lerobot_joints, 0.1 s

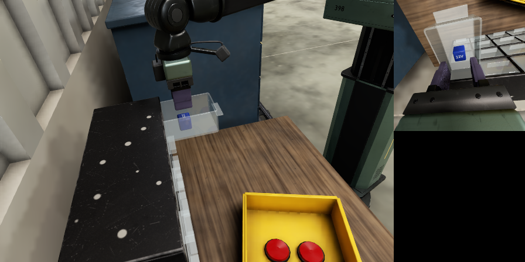R joints -3 205 205 0 -90 23, 860 36 314, 0 -1 -100, 35 94 0, 43. Torso joints 927. Camera 1075 505 608, -36 -70 -61, -84 53 -11
{"j1.pos": -2.6, "j2.pos": 205.3, "j3.pos": 205.3, "j4.pos": -0.3, "j5.pos": -89.9, "j6.pos": 23.2, "grip.pos": 46, "t1.pos": 926.7}

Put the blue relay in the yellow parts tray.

{"j1.pos": -2.6, "j2.pos": 205.2, "j3.pos": 205.2, "j4.pos": -0.3, "j5.pos": -89.9, "j6.pos": 23.2, "grip.pos": 46, "t1.pos": 901.3}
